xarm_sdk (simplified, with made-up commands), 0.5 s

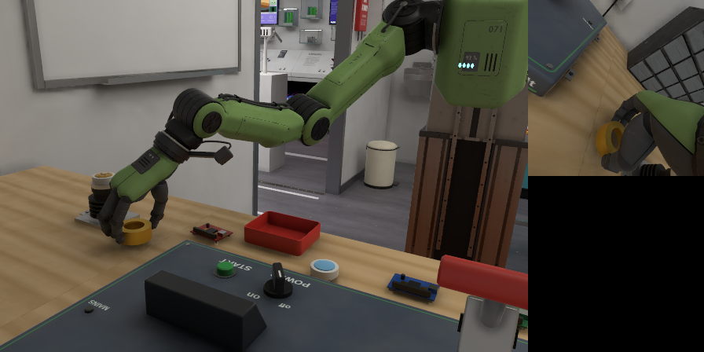R 673 -452 879, -8 -30 -95, 96 -27 0, 50, tips 15 14 124, 24 79 125, 6 80 125, -10 43 56. Camera 1162 63 1185, -84 -46 -30, -49 87 2
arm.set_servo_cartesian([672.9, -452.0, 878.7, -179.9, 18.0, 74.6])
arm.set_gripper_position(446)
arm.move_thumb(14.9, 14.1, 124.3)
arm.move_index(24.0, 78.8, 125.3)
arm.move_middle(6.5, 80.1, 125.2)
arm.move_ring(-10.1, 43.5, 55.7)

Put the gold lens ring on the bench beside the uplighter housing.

arm.set_servo_cartesian([673.2, -451.6, 869.5, -179.9, 18.1, 74.9])
arm.set_gripper_position(310)
arm.move_thumb(16.9, 39.1, 119.3)
arm.move_index(22.9, 66.8, 123.3)
arm.move_middle(6.5, 68.0, 122.2)
arm.move_ring(-10.1, 43.5, 55.6)
